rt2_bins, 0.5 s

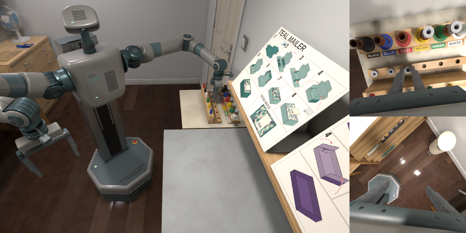R 436 -372 235, 0 0 -100, 0 -100 0, 128. L 448 635 47, 0 0 -100, 75 -66 0, 24. Base. Camera 1061 -334 856, -55 51 -66, 68 73 0

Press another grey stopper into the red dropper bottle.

0 128 128 128 128 128 128 0 173 176 171 128 128 128 254 128 128 128
